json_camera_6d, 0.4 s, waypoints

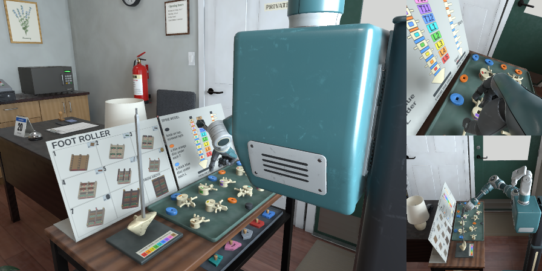R 52 123 1166, -31 81 49, 65 -20 74, 25, tips 15 19 124, 15 74 125, 7 43 75, -10 40 66, -21 39 60. Base. Camera 522, -1 -96 -27
{"arm": {"position": [0.052, 0.123, 1.166], "rotation": [-0.695, -0.552, 0.461, 0.647, -0.199, 0.737], "gripper": 0.025, "thumb": [0.015, 0.019, 0.124], "index": [0.015, 0.074, 0.125], "middle": [0.007, 0.043, 0.075], "ring": [-0.010, 0.040, 0.066], "little": [-0.021, 0.039, 0.060]}, "base": [0.000, 0.000, 0.000]}

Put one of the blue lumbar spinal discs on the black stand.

{"arm": {"position": [0.057, 0.132, 1.188], "rotation": [-0.617, -0.596, 0.513, 0.726, -0.180, 0.664], "gripper": 0.025, "thumb": [0.014, 0.019, 0.124], "index": [0.015, 0.075, 0.125], "middle": [0.007, 0.044, 0.074], "ring": [-0.010, 0.040, 0.066], "little": [-0.021, 0.039, 0.059]}, "base": [0.000, 0.000, 0.000]}
